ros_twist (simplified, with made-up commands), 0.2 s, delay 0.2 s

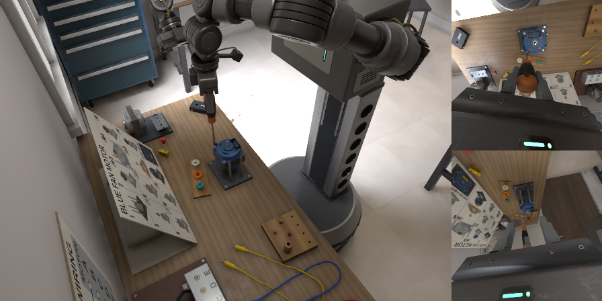R 449 -190 277, 0 69 -73, -100 0 0, 51. L 487 11 281, 0 0 -100, 43 90 0, 32. Base. Camera 819 681 895, -33 -59 -74, -85 53 -5

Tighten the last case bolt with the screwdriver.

right_twist: {linear: {x: 0.000, y: 0.000, z: 0.000}, angular: {x: 0.00, y: 0.00, z: 0.00}}
right_gripper: {position: 0.051}
left_twist: {linear: {x: 0.000, y: -0.001, z: -0.013}, angular: {x: 0.00, y: 0.00, z: 0.00}}
left_gripper: {position: 0.000}
cmd_vel: {linear: {x: 0.000, y: 0.000}, angular: {z: 0.00}}
